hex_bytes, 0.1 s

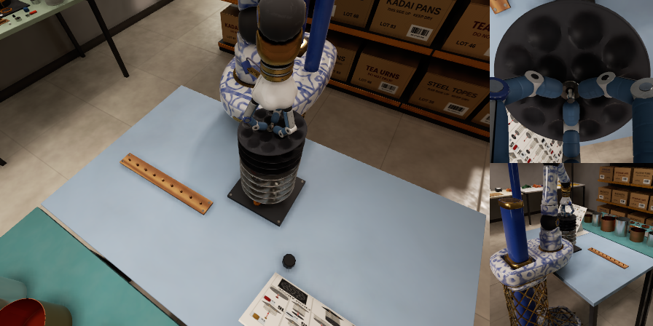R 50 441 412, 0 100 1, 99 0 15, 18, tips 0 -18 132, 14 8 133, -14 8 133. Base. Camera 1515, -2 82 58, 100 3 0

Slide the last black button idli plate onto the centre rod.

7EB7FF78F800800800D7E8007E97FE81780D7FB7EF80C803800800800
